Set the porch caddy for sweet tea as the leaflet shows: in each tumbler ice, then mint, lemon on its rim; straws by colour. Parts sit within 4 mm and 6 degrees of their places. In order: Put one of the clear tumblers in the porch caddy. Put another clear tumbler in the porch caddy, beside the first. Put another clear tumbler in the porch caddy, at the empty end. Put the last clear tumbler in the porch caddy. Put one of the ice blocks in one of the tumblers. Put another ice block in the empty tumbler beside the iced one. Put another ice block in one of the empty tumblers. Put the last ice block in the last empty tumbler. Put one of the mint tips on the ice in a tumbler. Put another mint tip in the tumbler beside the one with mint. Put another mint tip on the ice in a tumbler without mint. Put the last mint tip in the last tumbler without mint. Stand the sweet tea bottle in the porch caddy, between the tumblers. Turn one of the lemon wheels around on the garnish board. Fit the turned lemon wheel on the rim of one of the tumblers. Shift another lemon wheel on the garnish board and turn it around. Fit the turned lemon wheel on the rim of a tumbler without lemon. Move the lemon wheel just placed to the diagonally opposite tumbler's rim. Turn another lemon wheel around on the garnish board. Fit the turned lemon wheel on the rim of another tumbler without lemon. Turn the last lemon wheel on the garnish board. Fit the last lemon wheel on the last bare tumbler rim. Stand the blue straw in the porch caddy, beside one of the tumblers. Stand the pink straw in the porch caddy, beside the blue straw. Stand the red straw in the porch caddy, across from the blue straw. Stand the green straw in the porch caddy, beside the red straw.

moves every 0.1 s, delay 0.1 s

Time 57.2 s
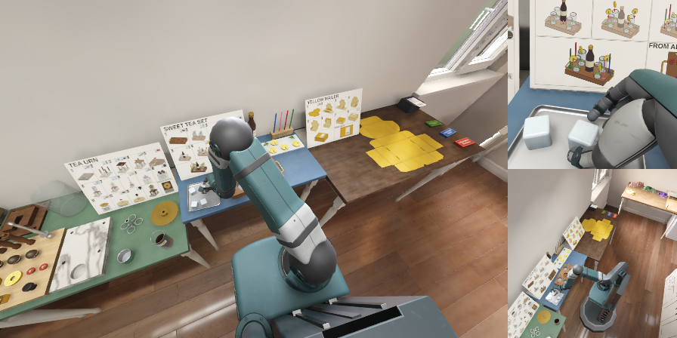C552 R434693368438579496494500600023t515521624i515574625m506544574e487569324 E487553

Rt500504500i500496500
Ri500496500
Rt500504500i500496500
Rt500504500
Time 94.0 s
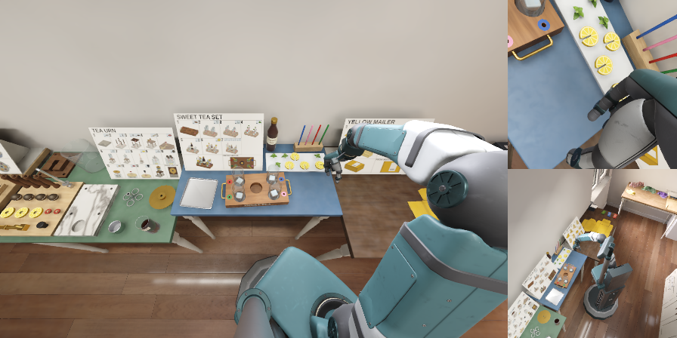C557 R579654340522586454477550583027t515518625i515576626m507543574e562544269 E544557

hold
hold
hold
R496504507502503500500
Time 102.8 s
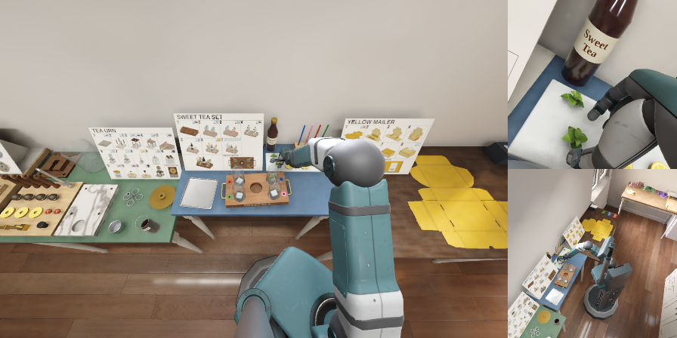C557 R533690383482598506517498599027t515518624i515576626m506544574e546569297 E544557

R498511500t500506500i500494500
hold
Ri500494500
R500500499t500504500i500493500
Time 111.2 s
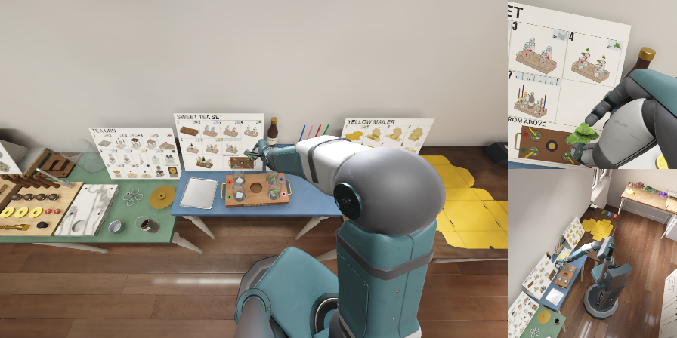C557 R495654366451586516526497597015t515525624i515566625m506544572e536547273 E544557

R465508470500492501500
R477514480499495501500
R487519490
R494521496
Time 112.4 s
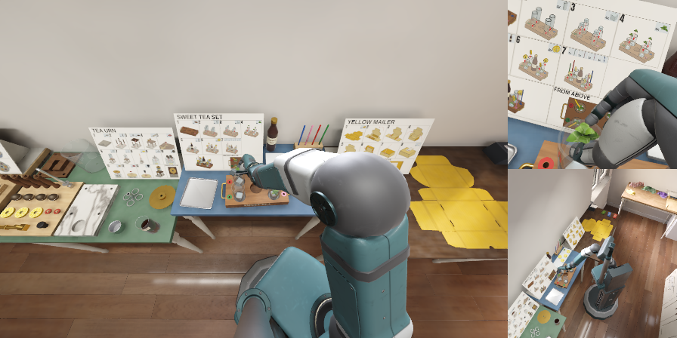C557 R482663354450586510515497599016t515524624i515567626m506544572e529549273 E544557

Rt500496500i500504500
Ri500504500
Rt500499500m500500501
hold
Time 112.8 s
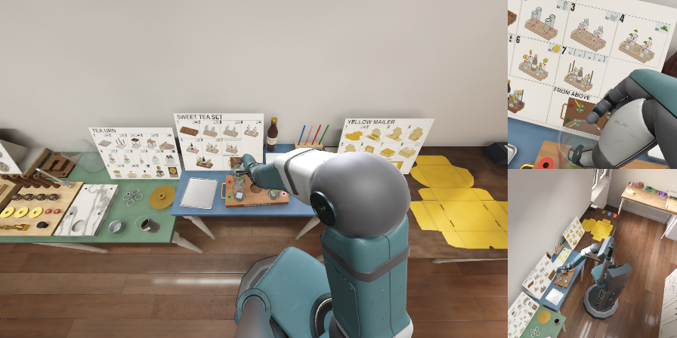C557 R482663354450586510515497599021t515522624i515571626m506544572e529549273 E544557

R500498500
R500487500
R502475500500500500500t500499500i500501500
R509469503500501499500m500500501
R518470507500502498500
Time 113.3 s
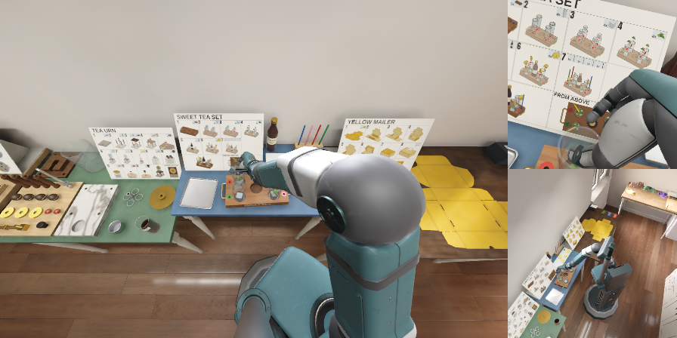C557 R482658354450586510515497599022t515521624i515572626m506544573e531546270 E544557

R534479514500503496500m500500501
R550489520500505493500
R560497524500505492500
R564502526500506492500
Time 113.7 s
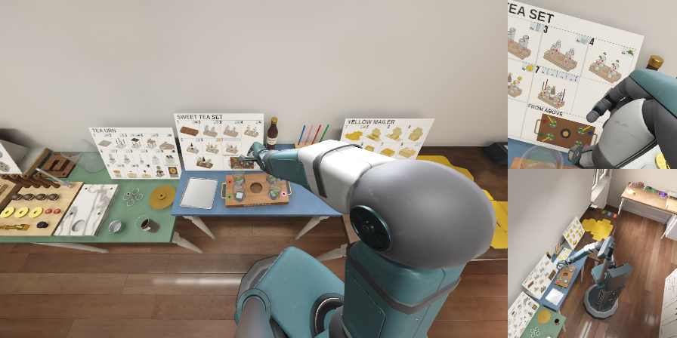C557 R496649359455589512520496598022t515521624i515573626m506544574e537542266 E544557

R566508526499506492500
R567512526499505492500
R566516526498505492500
R566520526498505492500
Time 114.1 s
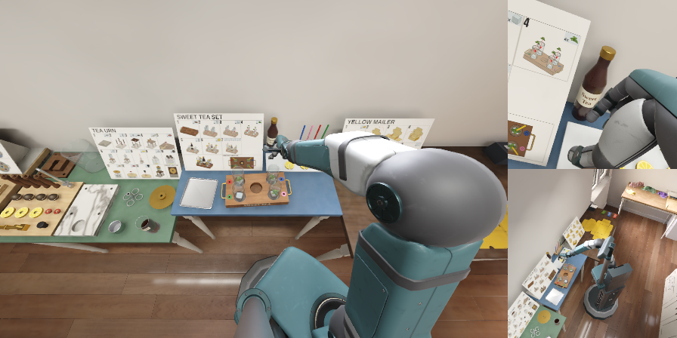C557 R523652370467593514527495596023t515521624i515573626m506544574e544544271 E544557

R565524525498504492500
R564527524498503493500
R563530524498503493500
R561532524498503493500
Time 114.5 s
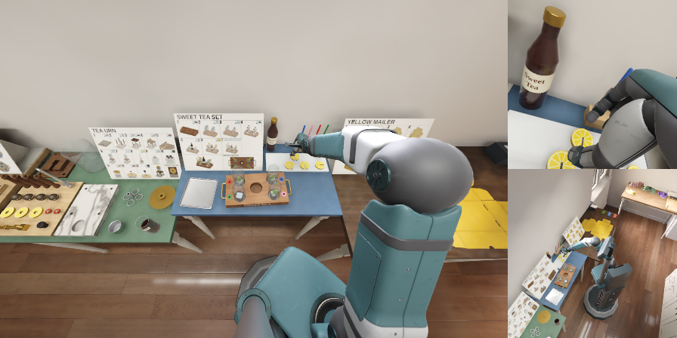C557 R549661381478597512532495595023t515521624i515573626m506544574e553552282 E544557

R559536523497502494500
R557538522497502494500
R553537520498501495500
R547534517498501495500
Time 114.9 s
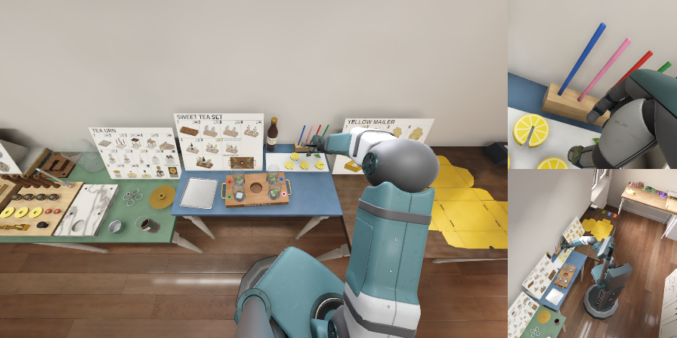C557 R573676390487599508535497594023t515521624i515573626m506544574e563566293 E544557

R537527513
R525519509500500498500
R514509505500500498500
R505503501
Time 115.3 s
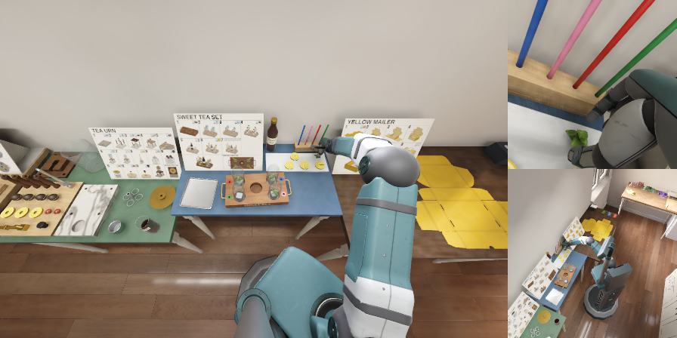C557 R589687396492600506536498593023t515521624i515573626m506544574e570579300 E544557

hold
hold
R500506500
R500511501
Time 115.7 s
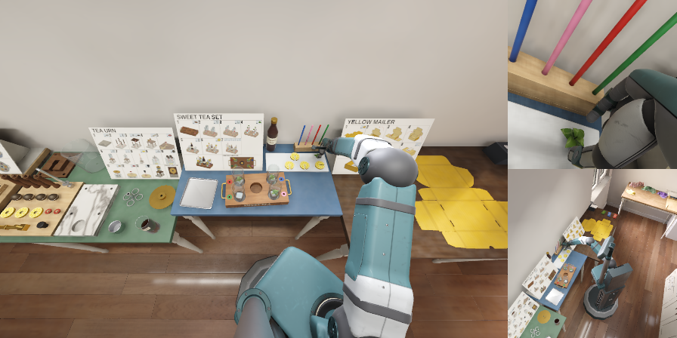C557 R590688397493600506536497593023t515521624i515573626m506544574e570580301 E544557

R500513501
R500511501t500505500i500494500
hold
R500502500t500505500i500494500
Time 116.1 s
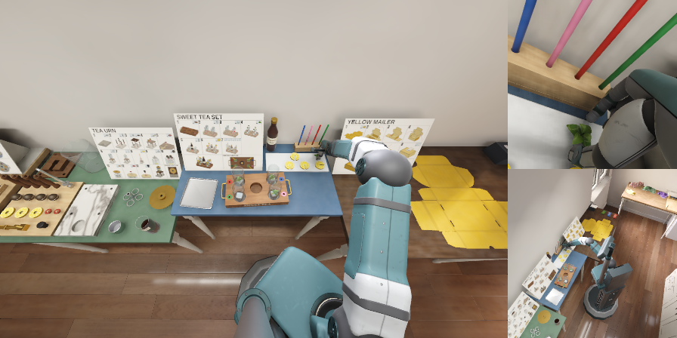C557 R590693397493600505536497593021t515522624i515572626m506544574e571583302 E544557

Rt500504500i500494500
Rt500504500i500494500
Rt500501500i500497499
R500498500m500500499
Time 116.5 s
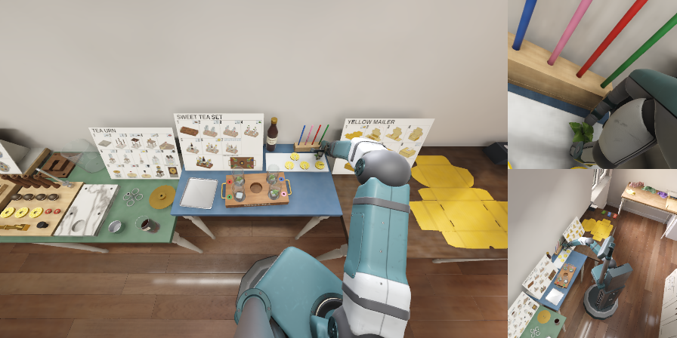C557 R590693397493600506536497593014t515526625i515566626m506544574e571584302 E544557

R500490500
R499479499500500500500m500500498
R493468496500499500500
R485460491500498500500
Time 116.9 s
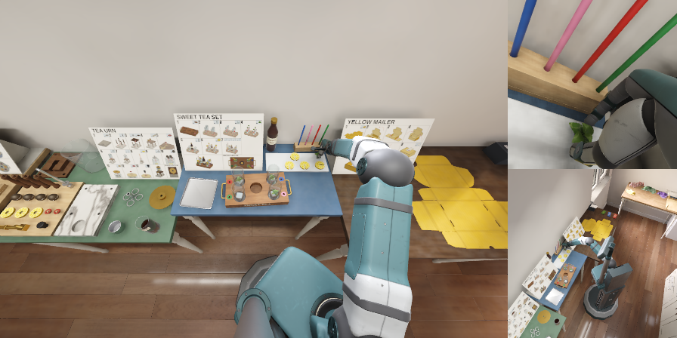C557 R590689397493600506536497593014t515525625i515565625m506544573e570581301 E544557

R469459482500496500500
R455462474499494500500
R447467469499492500500
R445471468499491500500
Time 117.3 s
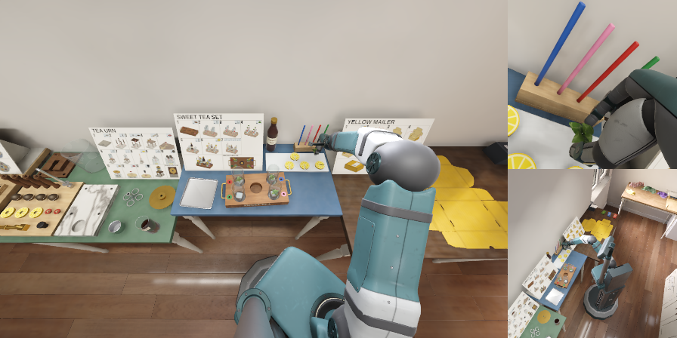C557 R578673390493600506530497595014t515525625i515565625m506544572e564565292 E544557

R442475467499490500500
R440477466499490500500
R439480465499489500500
R438483465499488500500
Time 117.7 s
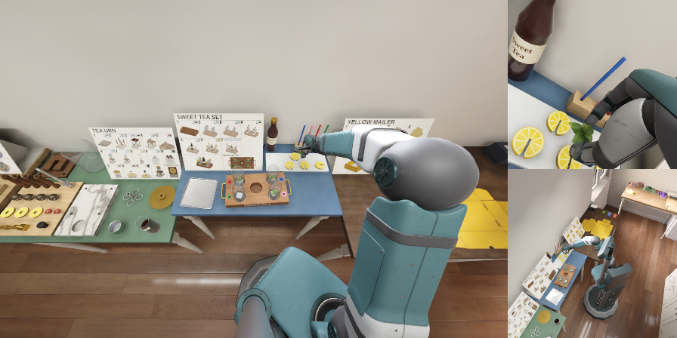C557 R555661376492600505517497599014t515525625i515565625m506544572e554551280 E544557

R437488465499488501500
R436491465499487501500
R435494464499486500500
R435498464500486500500
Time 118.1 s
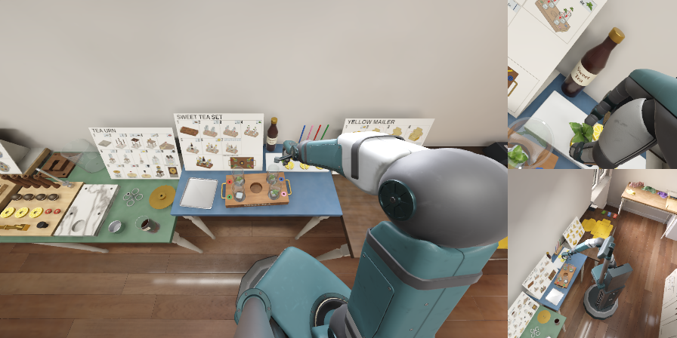C557 R530656361492600503499497600014t515525625i515565625m506544572e546543268 E544557

R435502464500485501500
R435505464499485501500
R437508464499485500500
R442511466499486500500
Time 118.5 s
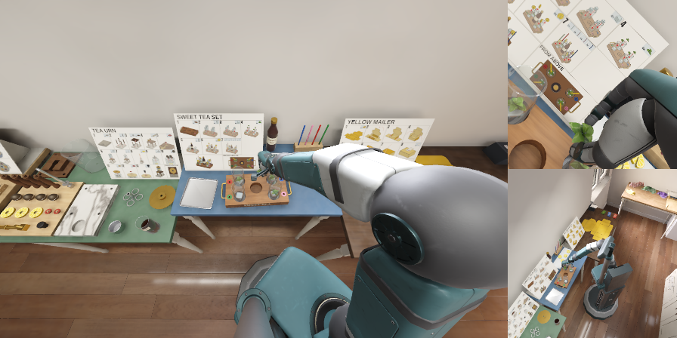C557 R505656347491600501478497597014t515525625i515565625m506544572e539540262 E544557

R451510472500488501500
R463509479500491501500
R477510487
R488511494499498501500
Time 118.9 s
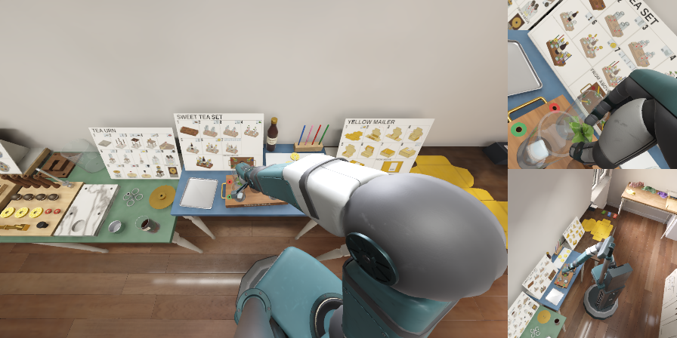C557 R486660335491600500461497592014t515525625i515565625m506544572e532541261 E544557

R495507497
hold
hold
hold
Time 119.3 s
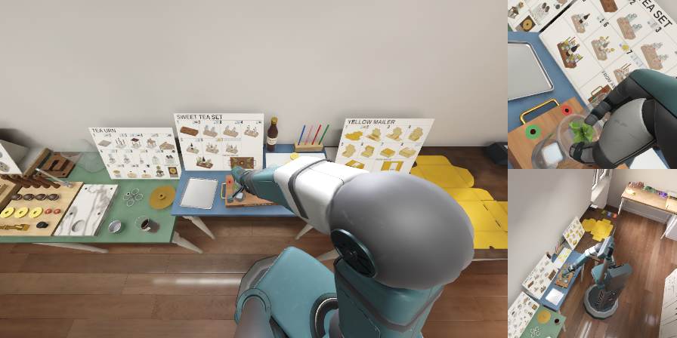C557 R483663334491600499460498592014t515525625i515565625m506544572e530542262 E544557

Ri500499500
Rt500501500i500499500
R500500500t500499500i500501500
Rt500496500i500503500
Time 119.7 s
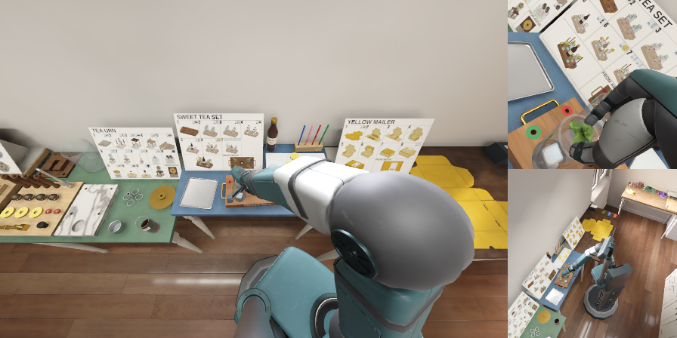C557 R482663334491600499460497592015t515525625i515566626m506544572e530542262 E544557

Rt500495500i500505500
Ri500505500
Rt500499500m500500501
Rm500500502
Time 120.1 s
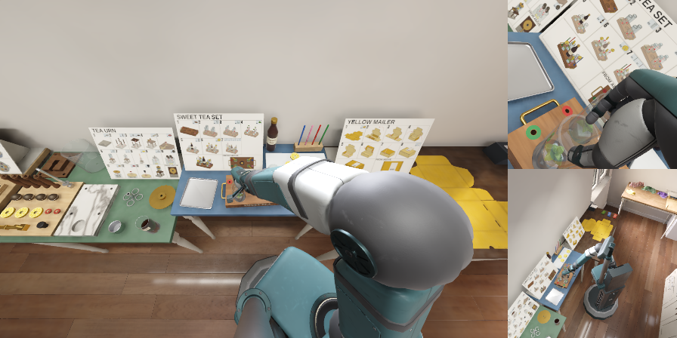C557 R482663334491600499460497592022t515521625i516571625m506544572e530542262 E544557

R500499500
R500491500t500501500
R500482500m500500501
R501479499
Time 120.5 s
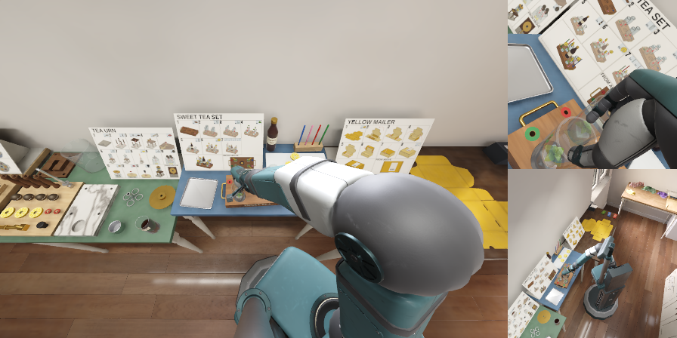C557 R482660334491600499460497592022t515521625i516572625m506544574e530542261 E544557

R501481500
R500489500
hold
R500500500
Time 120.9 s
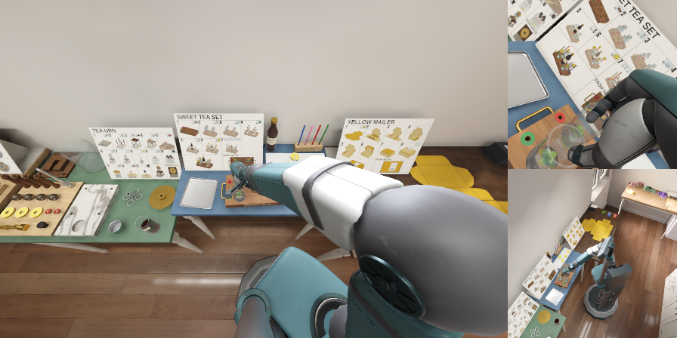C557 R482654334491600499460497592021t515522625i516572625m506543574e533539257 E544557

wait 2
Rt500497500i500505501m500500504
Rt500486502i501515502m499504521
Rt500475500i501526500m498525542
Rt500471498i505527498m498548544
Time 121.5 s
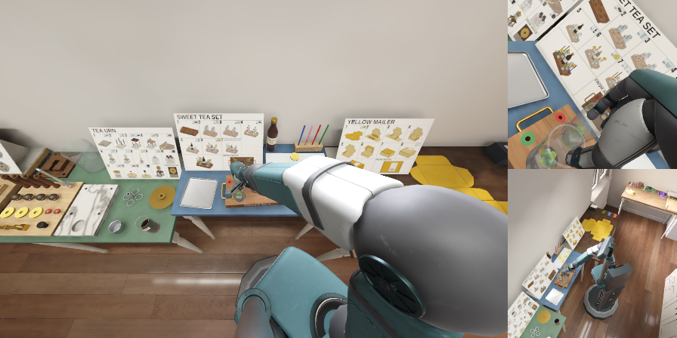C557 R482654334491600499460497592044t515509626i516587627m505548597e533539257 E544557

Rt500479497i505519497m499557528
Rm500536509
Rm500520500
hold
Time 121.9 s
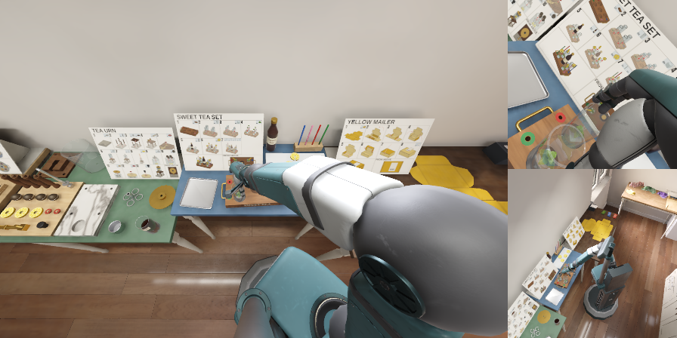C557 R482654334491600499460497592096t515489623i521605624m504600626e533539257 E544557

R501498501t500505501i500495501m500493500
R503489504500502501500t500516501i500488501m500488500
R507479509501505503500i500488500m500488500
R517475523501514508500t500512500i500492499m500488500
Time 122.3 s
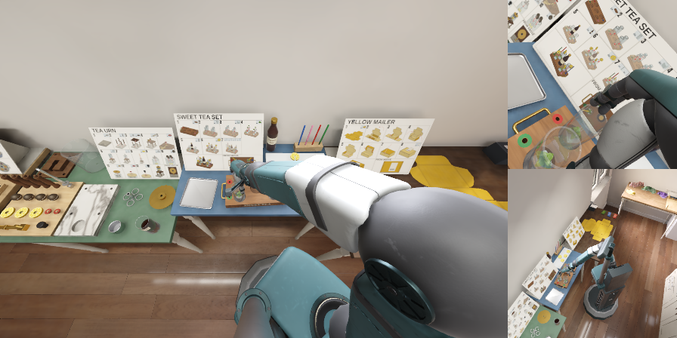C557 R483651335490599499462497592082t515498625i521596627m504595625e534539256 E544557

R528479537502522513500t500512500i500492499m500488500
R536486549502527516500t500512500i500488500m500488500
R541493554503529519500t500506500i500488500m500495500
R543497556505529520500t500504500i500495500m500495500
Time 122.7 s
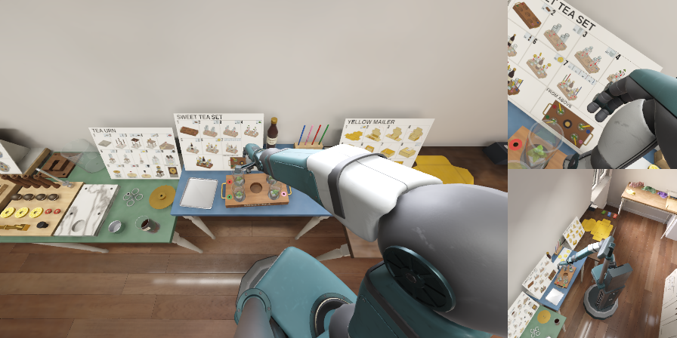C557 R494643352471595508495490599055t515513624i521583625m504581625e538538256 E544557

R544499556506528521500t500498500m500499500
R544500556506526521500t500501500i501500500m500499500
R544500556506524521500t500503500i500497500m500498500
R544500556507523521500t500501500i500499500m500499500
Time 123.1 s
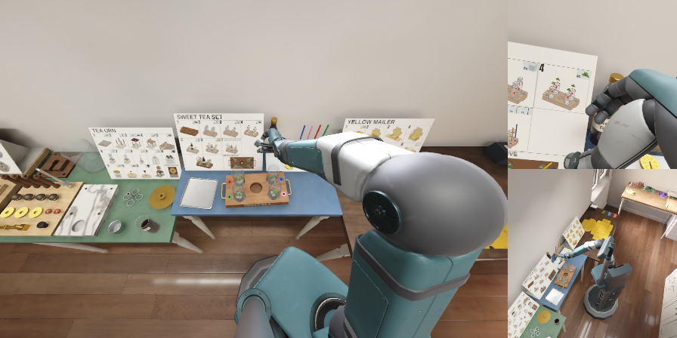C557 R510642376451582530537489592051t515513624i521580625m504579625e541543268 E544557

R543500555508522522500t500502500i500498500m500499500
R540500551509519521500t500502500m500499500
R536500545508516518500t499500500i500499500m500499500
R529501535506512514500t500501500
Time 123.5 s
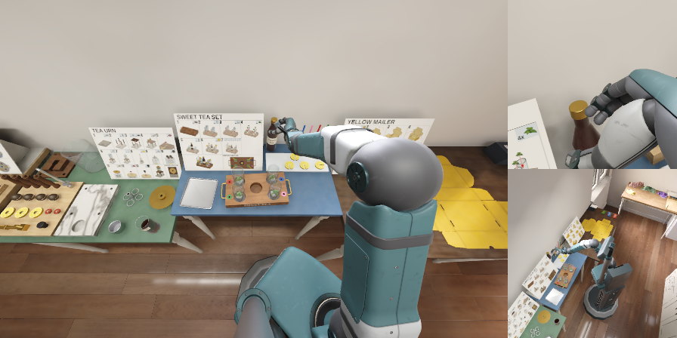C557 R526641399441561553564496576047t515516624i521578625m504578625e545552281 E544557

R521501524505508510500
R512501512503504505500
hold
hold
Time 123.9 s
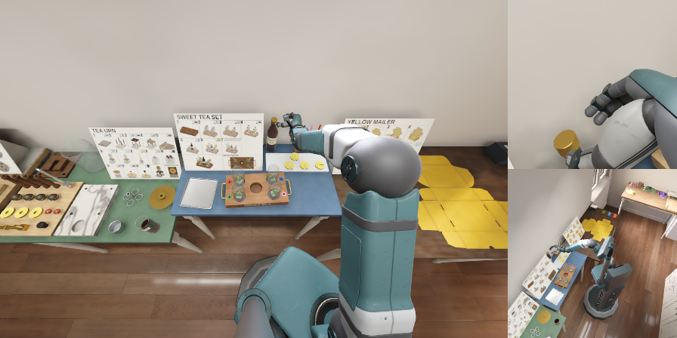C557 R532640408440551562572500570046t515516624i521578625m504577625e548558288 E544557

hold
R501500500
hold
R499502502
R496507505
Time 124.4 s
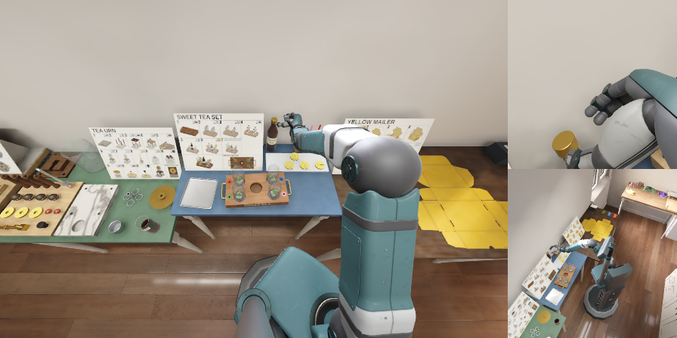C557 R533640408440551562572500569046t515516624i521578625m504577625e548558288 E544557

R493512507500499501500
R491514508
R491514508500499500500
R492514508
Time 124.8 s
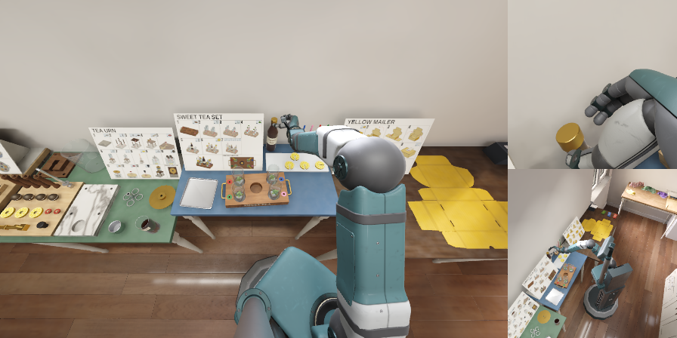C557 R529645411439550561571501570046t515516624i521578625m504577625e547562291 E544557

R492513508501499500500
R493512507500499500500
R495509505500499500500
hold
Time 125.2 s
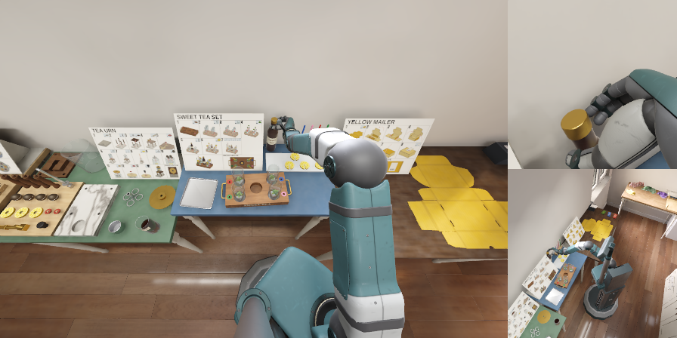C557 R526651414438550560570500572046t515516624i521578625m504577625e545568295 E544557

R500501500
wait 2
Rt500505500i500495500m500495500
hold
Ri500495500m500495500
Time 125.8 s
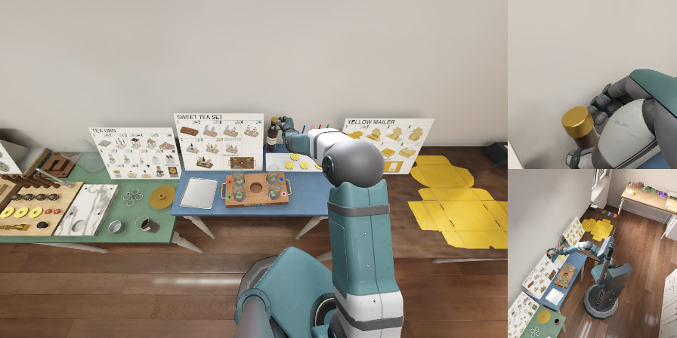C557 R526652414438550560570500572044t515517624i521577625m504576625e545569296 E544557

Rt500504500i500495500m500495500
Rt500504500i500495500m500495500
Rt500504500i500495500m500495500
Rt500504500i500495500m500495500
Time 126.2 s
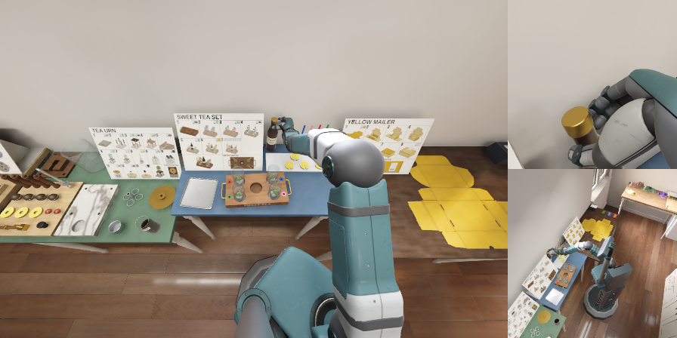C557 R526652414438550560570500572030t515523625i521569625m504568625e545569296 E544557

Rt500505500i500495500m500495500
Rt500505500i500495500m500495500
Rt500504499i500497499m500499499
Rt501512497i500493498m500497498
Rt501519494i499489496m500495497
R500495500t501519494i499488496m500494498
R500485500t501520494i499487496m500492498
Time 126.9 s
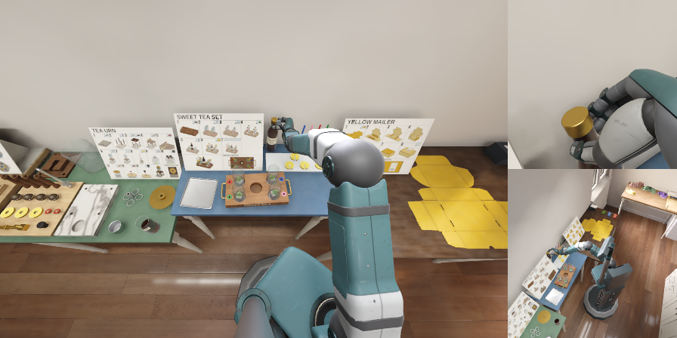C557 R526652414438550560570500572023t515527624i521565625m504565625e545569296 E544557

R500470500t503519494
R500456499
R501443498
R501434498
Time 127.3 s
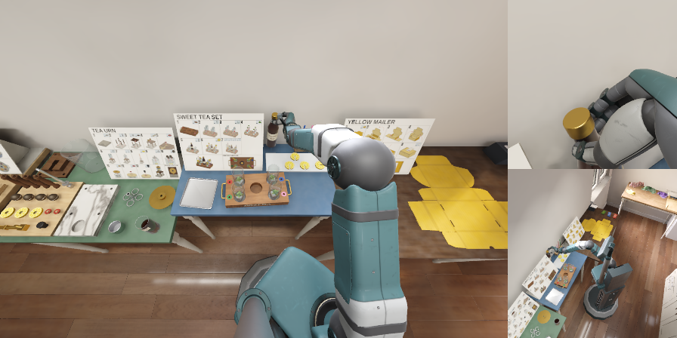C557 R526638414438550560570500572022t514527624i521565625m504565626e546560289 E544557

R500430497
R499429496
R498433493
R498439489
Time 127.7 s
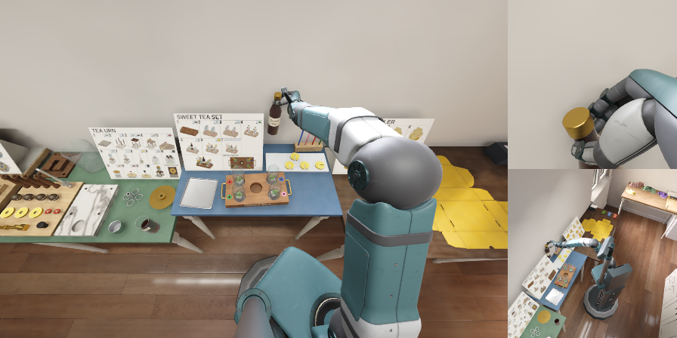C557 R526613414438550560570500572022t514527624i521564625m504565626e546552281 E544557

R497449484500499500500
R496460477
R494469470500498500500
R492475462
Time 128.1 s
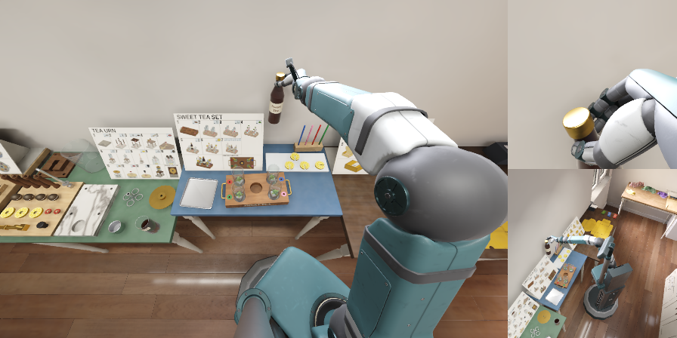C557 R525592407437550560569500572022t514527624i521564625m504565626e547543269 E544557

R489486455500497500500
R487500449500497500500
R486504446500496500500
R484496444500495500500
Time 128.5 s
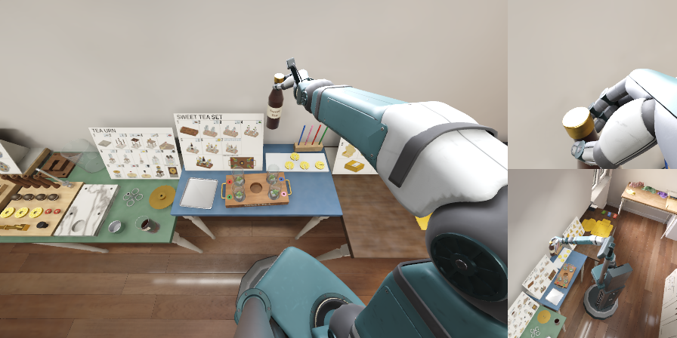C557 R521586389435550558567500575022t514527624i521564625m504565626e548536253 E544557

R482494445500495500500
R481502448500495500500
R481518454499494500500
R481533459499494500500
